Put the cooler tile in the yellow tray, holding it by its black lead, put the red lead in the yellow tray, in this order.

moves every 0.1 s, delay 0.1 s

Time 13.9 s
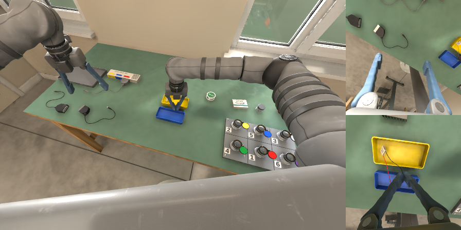C557 R506650360500600500600500505000e583568334 L414605351499600500599500513124e367555284

hold
hold
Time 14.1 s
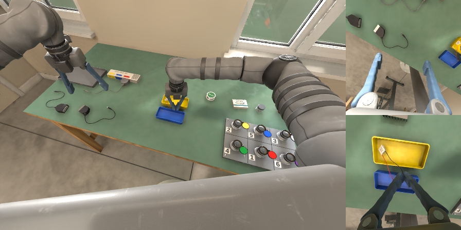C557 R506650360500600500600500505000e583568334 L414605351499600500599500513124e367555284

hold
R500500500500500500513
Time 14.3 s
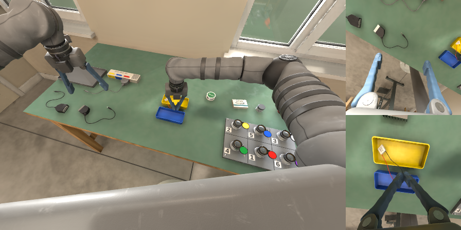C557 R506650360500600500600500505000e583568334 L414605351499600500599500513124e367555284

hold
hold
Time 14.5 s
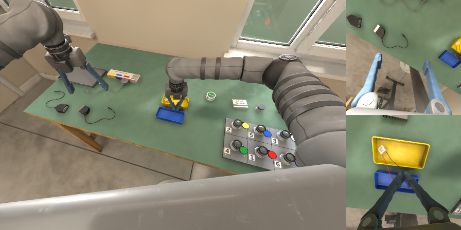C557 R506650360500600500600500505004e583568334 L414605351499600500599500513124e367555284

hold
R500498500
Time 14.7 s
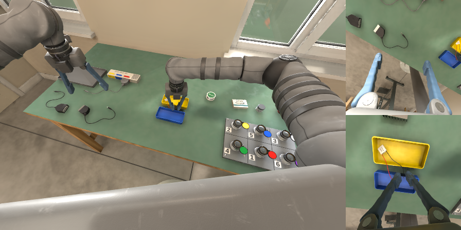C557 R506650360500600500600500505013e583568334 L414605351499600500599500513124e367555284

R500491500
R500482500500498500500
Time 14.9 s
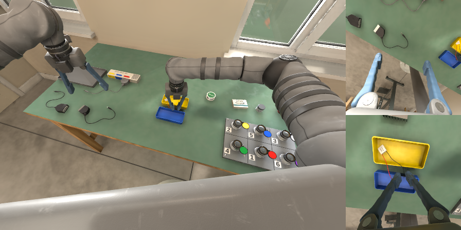C557 R506649360500600500600500505013e583567334 L414605351499600500599500513124e367555284

R499477501500491500500
R497476501500482500504
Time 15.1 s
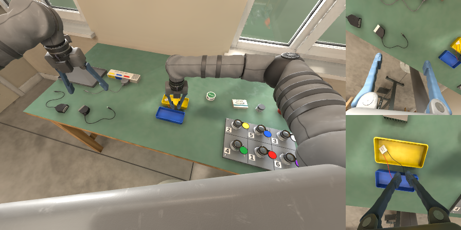C557 R506645360500600500600500508013e584565334 L414605351499600500599500513124e367555284

R496481503500474499500e497497501
R495485503500470499506
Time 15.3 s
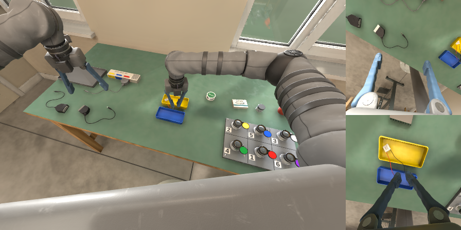C557 R505642361500600501598500521013e584564334 L414605351499600500599500513124e367555284

R495490504500468500500
R495492503499469500500
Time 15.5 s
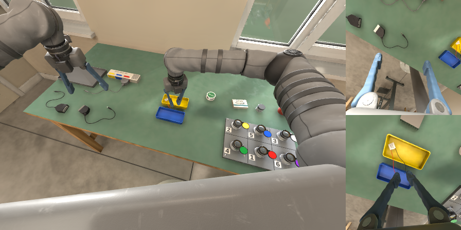C557 R504640361500600500593500537019e583565335 L414605351499600500599500513124e367555284

R496494503500474500500
R497496502500480500500
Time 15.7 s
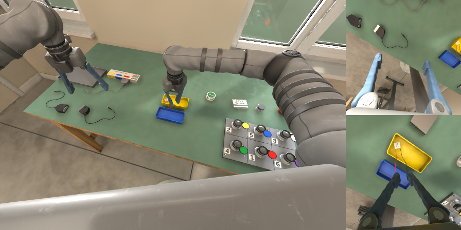C557 R503639362500600500585500552019e582565335 L414605351499600500599500513124e367555284

R499497501500488500500
hold
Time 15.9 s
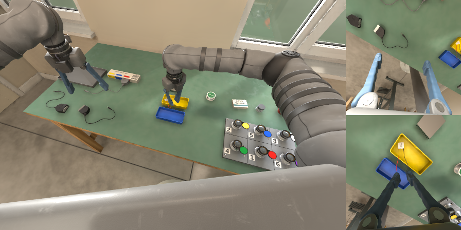C557 R503638362500600500581500559019e582565335 L415605351499600500599500513124e367555284

hold
hold
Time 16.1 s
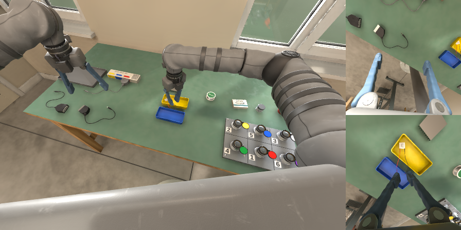C557 R503638362500600500579500561019e582565335 L414605351499600500599500513124e367555284

hold
R492504495500498500500
R486509490500497500500
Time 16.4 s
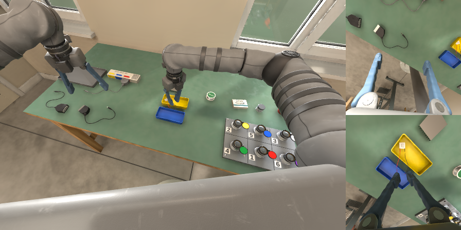C557 R503638362500600500579500561019e582565335 L414605351499600500599500513124e367555284

R485516489500496500500
R488521491
